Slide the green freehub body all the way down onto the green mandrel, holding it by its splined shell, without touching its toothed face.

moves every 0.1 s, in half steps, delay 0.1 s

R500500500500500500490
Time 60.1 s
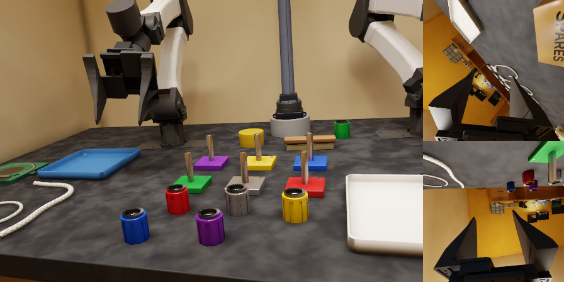C515 R454534415489552415599510493075 L606537406475553419579559515075

R511500495502498498500
R528498484505496493500
R549496474511492489500
R570494463514490484500
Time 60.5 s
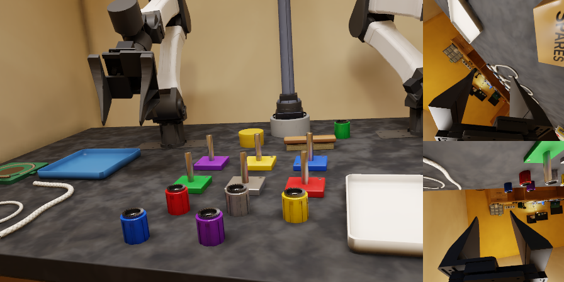C515 R457534413492554416600507495065 L606537406475553419579559515075

R590494461518488482500
R606496463522488481500
R618500473524488483500
R623502483524488485500
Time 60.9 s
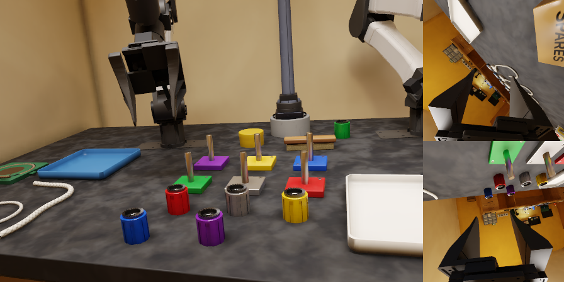C515 R475533406506564424600495504065 L606537406475553419579559515075

R623502497523488487500
R622498507523488489500
R623498515523490493500
R623498517524490495500
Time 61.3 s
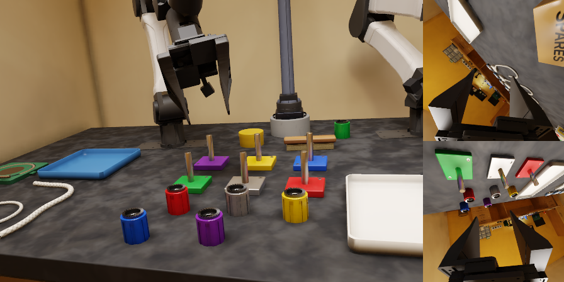C515 R497533406517574435598486510065 L606537406475553419579559515075

R622502525524490497500
R619504534522492499500
R616506544522492501500
R613510551520492502500
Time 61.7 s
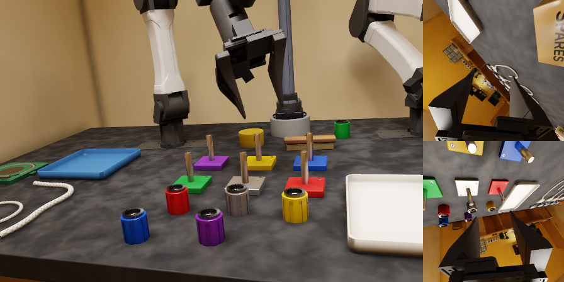C515 R523534411523583449597482514065 L606537406475553419579559515075

R610512561519492504500
R607512571519492506500
R601512580517492508500
R591516586515494508500
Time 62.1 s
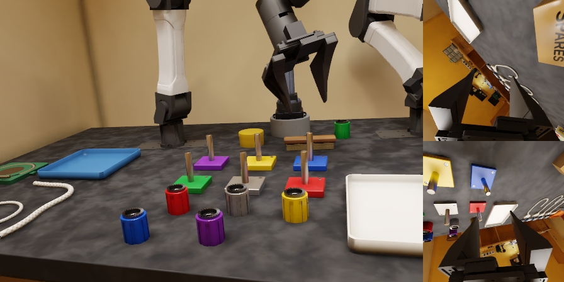C515 R543536424523589461597483518065 L606537406475553419579559515075

R582518591513494510500
R574516596514494512500
R569516602512492513500
R564516609510492513500
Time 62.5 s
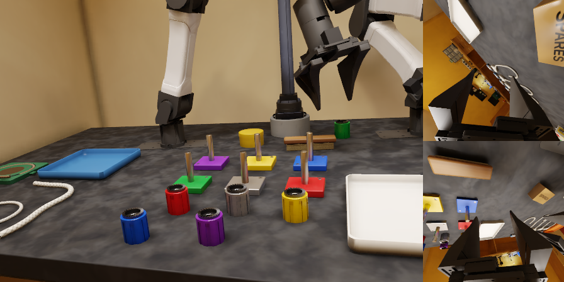C515 R556538439519593469597487520065 L606537406475553419579559515075

R556518612508492515500
R546518613506494515500
R533522605504494514500
R521524590501494512500
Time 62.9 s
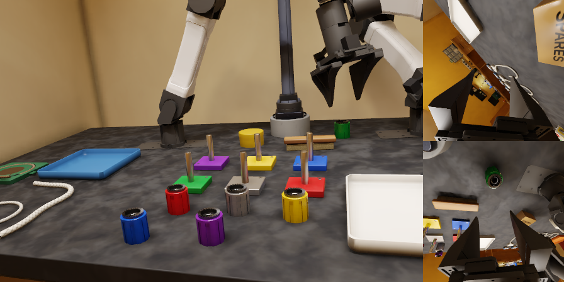C515 R566541460512596474597494524065 L606537406475553419579559515075

R514526567501496510500
R510528547
R508526529500498504500
R504518516
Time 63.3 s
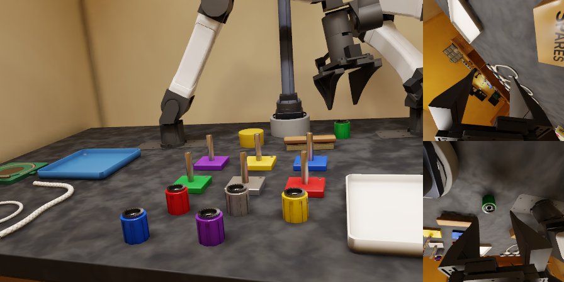C515 R570546472508597475596499527065 L606537406475553419579559515075

R501512506
hold
hold
R498508500
R491516491500500504500
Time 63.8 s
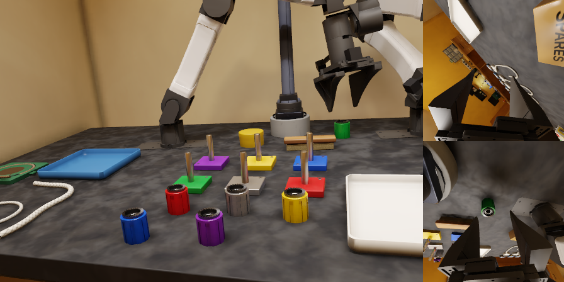C515 R570547473508597475596499527065 L606537406475553419579559515075

R486528482501500506500
R485548476501500508500
R487558475501500506496
R492556483
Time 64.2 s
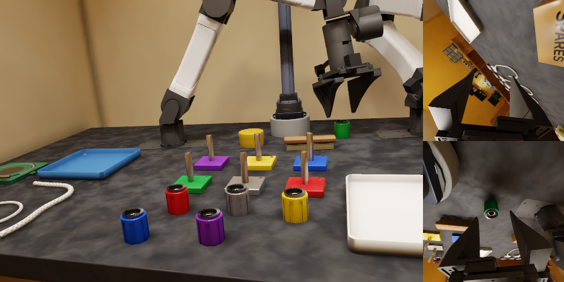C515 R568551470505597476596501527065 L606537406475553419579559515075

R497544490502500502496
R500530496502500502500
R500520498500500502496
hold
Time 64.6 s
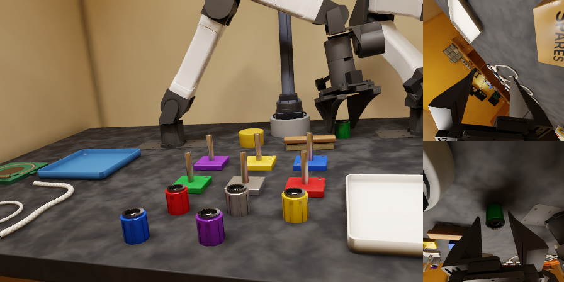C515 R567560468504597476596503527054 L606537406475553419579559515075

R498508496500500502496
hold
R498506500500500502496
hold
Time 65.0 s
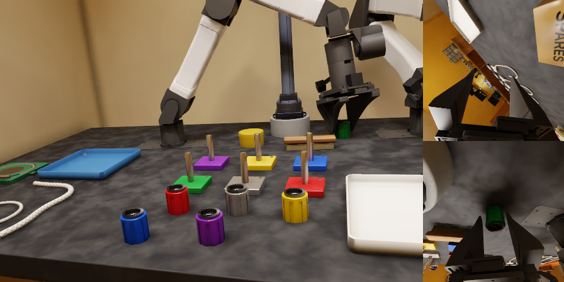C515 R567560468504597476596503527046 L606537406475553419579559515075

R498506496500500502496
R498506498
R498504500500500502496
hold
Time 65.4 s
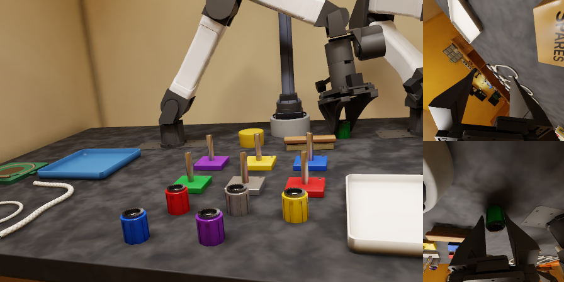C515 R567560468504597476596503528038 L606537406475553419579559515075

R498504498500500502496
hold
R498504500500500502496
hold
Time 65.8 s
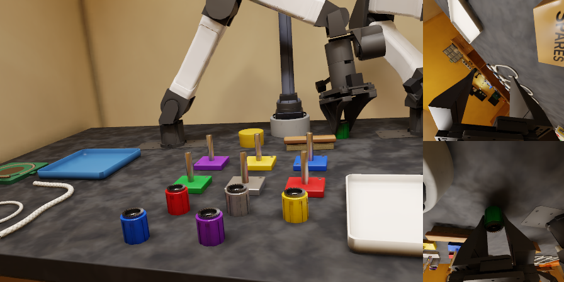C515 R567560468504597476596503528034 L606537406475553419579559515075

R498504496500502502496
hold
R498500500
R496484499
R495462493
R500436486
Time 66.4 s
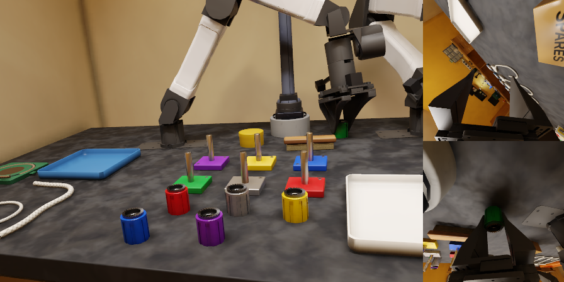C515 R566558468502597477596504527034 L606537406475553419579559515075

R500418470500500496500
R490418439
R475428414
R460442402500502496500
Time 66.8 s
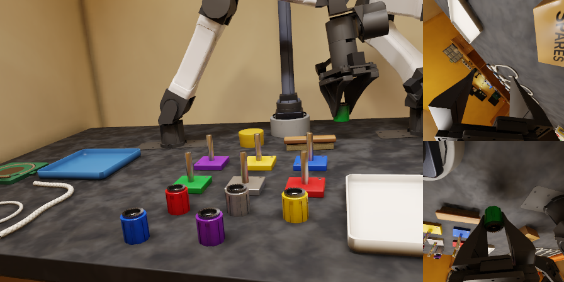C515 R564546458503597477596504527034 L606537406475553419579559515075

R448452404
R438460405
R432466404500500496500
R420470409
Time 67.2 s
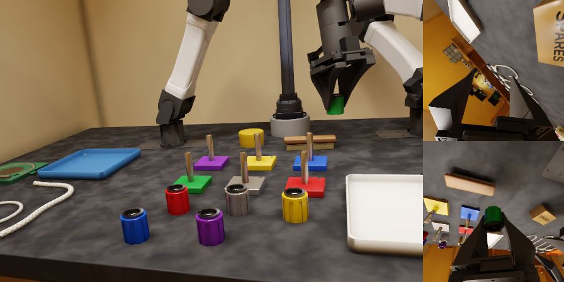C515 R553539439504597477596503526034 L606537406475553419579559515075

R415474416
R408478425500500498500
R407480433500500496500
R402482439
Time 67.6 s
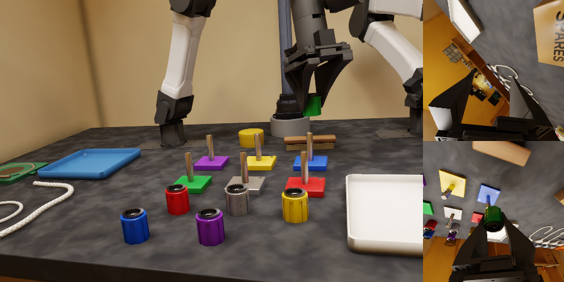C515 R536536425504597477597502526034 L606537406475553419579559515075

R400482444500502496500
R395484446
R391486453
R390488461
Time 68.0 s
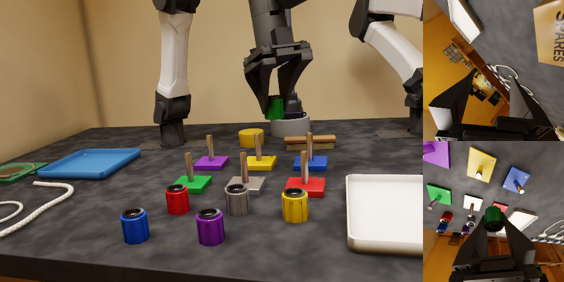C515 R517534415505597478597501525034 L606537406475553419579559515075

R392490471
R391496479498500496500
R392504489
R403510498
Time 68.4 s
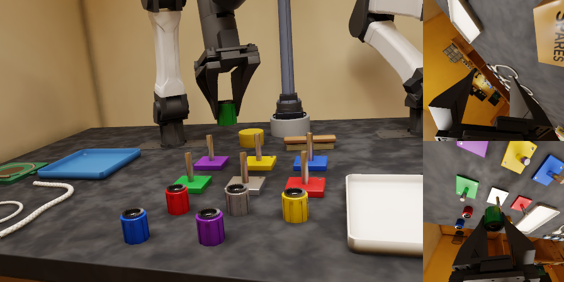C515 R496534411506597478597500524034 L606537406475553419579559515075

R422514506500500498500
R446518507
R466518506
R482512504
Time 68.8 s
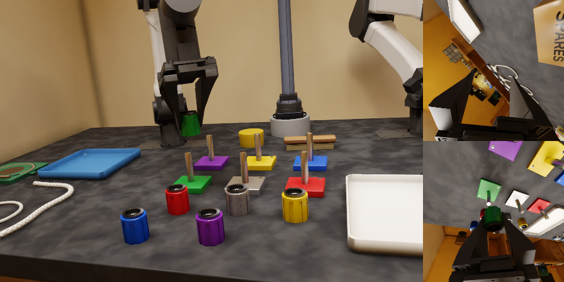C515 R485537412506597478597500524034 L606537406475553419579559515075

hold
R498498500
hold
hold
hold
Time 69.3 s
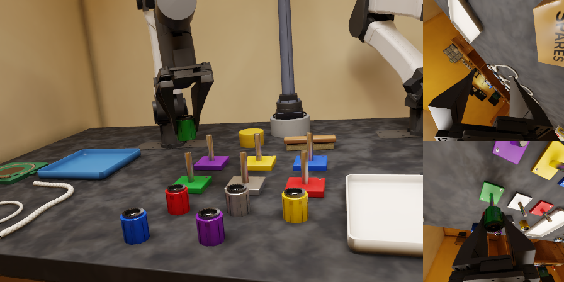C515 R483539413506598479597500524034 L606537406475553419579559515075

hold
R499500490
R496506484500500498500
R496516486502500498500
R499524490502500498500
R501524494
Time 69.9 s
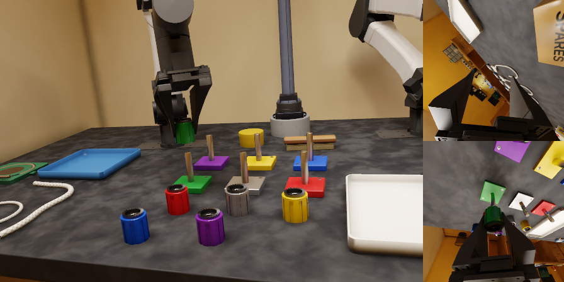C515 R483541411506598480597499524034 L606537406475553419579559515075

R501522496
R500516498
R498510498
R500506498
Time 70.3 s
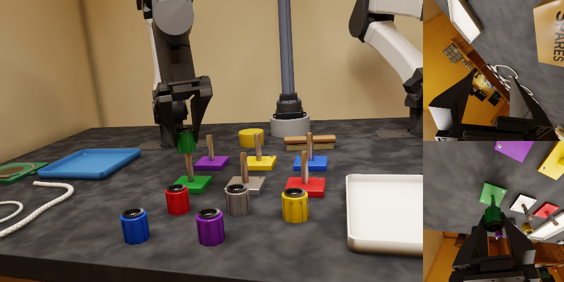C515 R483544411506598479597499524034 L606537406475553419579559515075

hold
hold
hold
R504506500500500500500
R508510501
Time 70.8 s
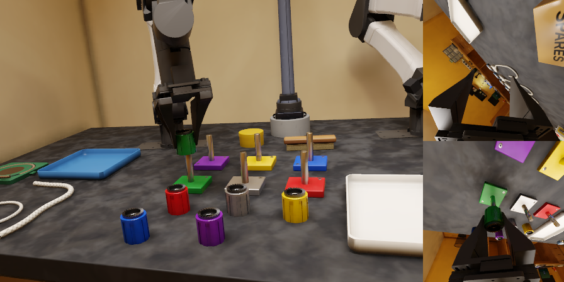C515 R483545411506598480597499524034 L606537406475553419579559515075

R506512501
R504512500
R500518498
R498522496
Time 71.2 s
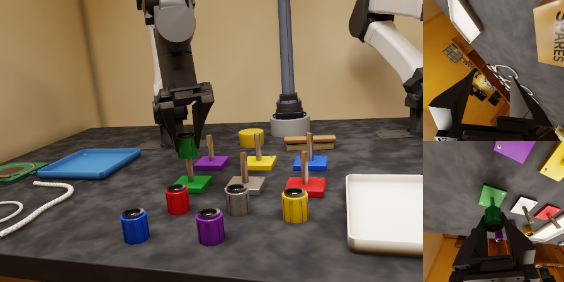C515 R483547411506598479597499524034 L606537406475553419579559515075

R498518498
hold
hold
hold
R500516500
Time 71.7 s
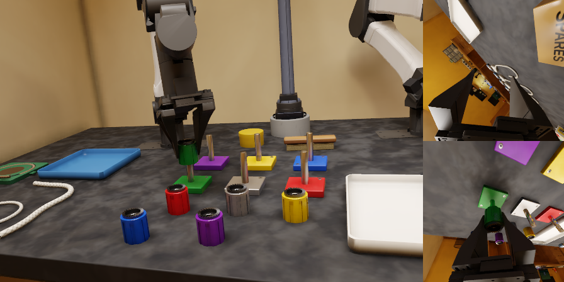C515 R483549410506598480597499524034 L606537406475553419579559515075

R500528502
R498538502
R498538502
R498536502
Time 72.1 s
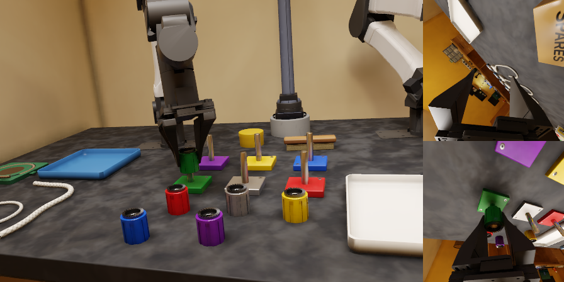C515 R483554411507598479597499524034 L606537406475553419579559515075

R496530502
R498522502
R500516502
hold
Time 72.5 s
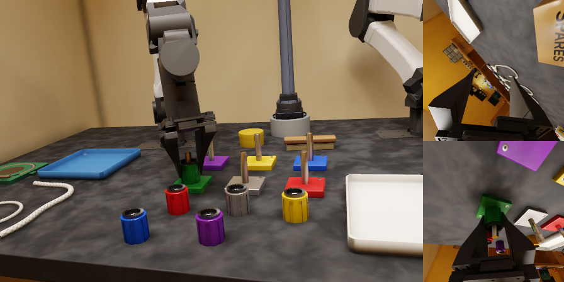C515 R483558411507598479597499524034 L606537406475553419579559515075

hold
R498512502502500502526
hold
hold
R498508500
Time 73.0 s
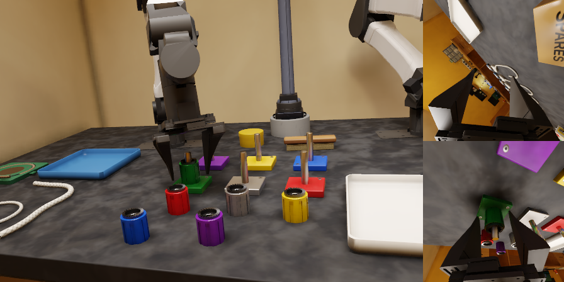C515 R483559410506598479597499524060 L606537406475553419579559515075

R498506500
R500492504
R499476504
R497452504
R499432504
R497420506
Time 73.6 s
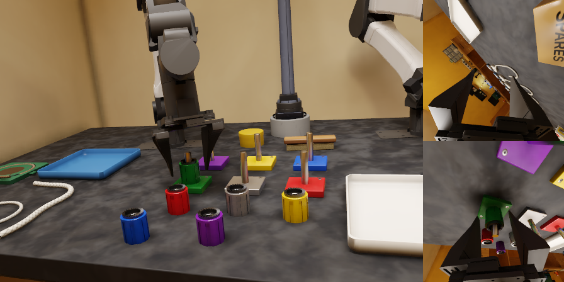C515 R483554412506598481597499524060 L606537406475553419579559515075

R499422510
R495434511
R493446509
R497466506
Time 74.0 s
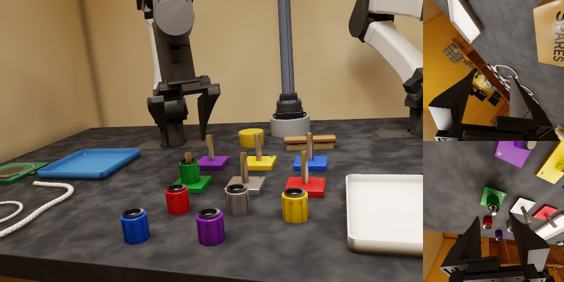C515 R482541413506598480597499524060 L606537406475553419579559515075

hold
R498492500
hold
hold
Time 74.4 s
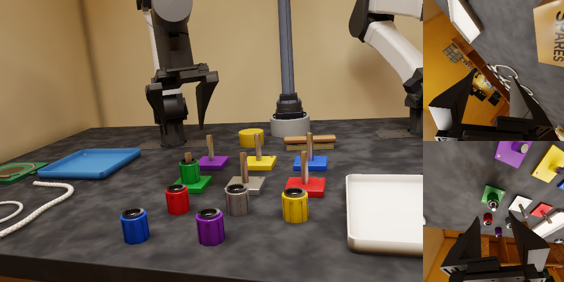C515 R482539414506598481597499524060 L606537406475553419579559515075

hold
hold
hold
hold
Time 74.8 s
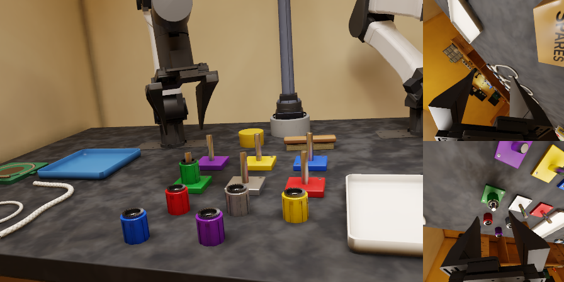C515 R482539414506598481597499524060 L606537406475553419579559515075

hold
hold
hold
hold
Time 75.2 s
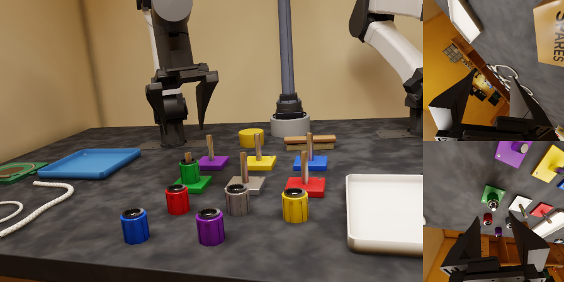C515 R482539414506598481597499524060 L606537406475553419579559515075

done
